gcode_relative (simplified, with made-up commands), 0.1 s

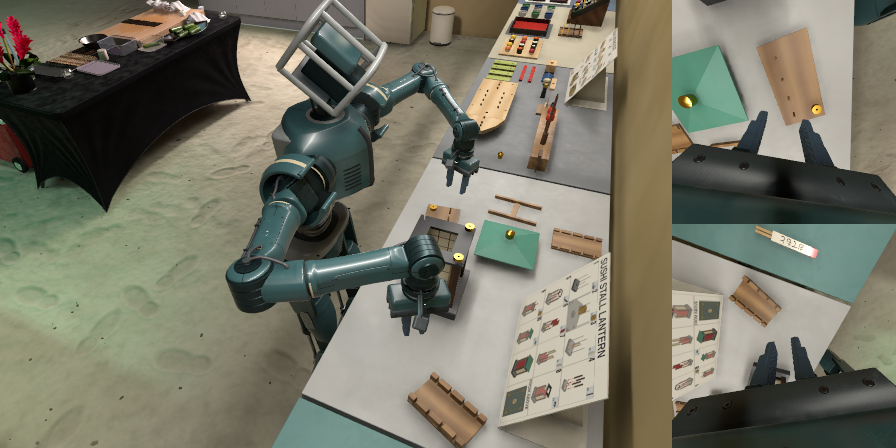R 399 -388 320, -1 1 -100, -86 -51 0, 21. L 347 304 184, 0 -1 -100, -89 45 0, 45. Base. Camera 502 -935 1086, -33 67 -66, 91 41 -4

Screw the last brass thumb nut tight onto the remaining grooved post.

T2 G91 G1 X-12.6 Y10.8 Z-22.3 A0.1 B0.1 C5.6 S45.5
